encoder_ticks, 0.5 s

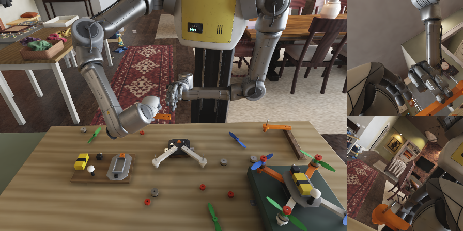R joints 73 31 -108 72 -47 101 33, 407 -136 1015, -46 -7 -88, -87 -17 47, 14, tips 16 33 134, 26 64 135, 6 64 135, -12 46 60. L joints -5 4 -77 92 -102 -85 91, 347 -76 1036, 87 14 -48, -48 -4 -88, 33, tips 15 -26 134, 26 -76 136, 7 -75 135, -11 -43 71. Torso joints 917. Base. Camera 1029 220 1532, -74 -31 -59, -37 93 -3
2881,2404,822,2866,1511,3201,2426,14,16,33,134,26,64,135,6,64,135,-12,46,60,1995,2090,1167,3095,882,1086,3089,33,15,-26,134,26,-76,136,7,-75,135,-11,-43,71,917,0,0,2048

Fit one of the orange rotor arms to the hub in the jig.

2882,2404,822,2865,1511,3201,2426,0,16,54,127,24,54,132,6,53,130,-12,46,60,1911,2301,1175,3342,990,1117,3075,32,14,-26,134,26,-75,136,7,-75,135,-11,-44,70,917,0,0,2048
